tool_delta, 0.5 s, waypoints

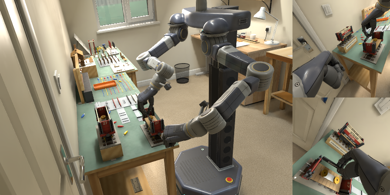R -63 576 1019, -5 100 5, -96 -3 -29, 0, tips 15 39 124, 24 53 126, 6 53 126, -10 43 56, -22 42 51. L 41 574 751, -13 92 37, 95 23 -23, 0, tips 21 -44 81, 17 -48 125, 6 -44 74, -10 -40 66, -22 -39 60. Base. Camera 719, -5 43 90, 99 11 0

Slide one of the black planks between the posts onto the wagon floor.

R498500506500504500500t501511496i499494497m500494498r500500500l501499500 L500500500t500500500i500500500m500500500r501500500l500500500 B500500500
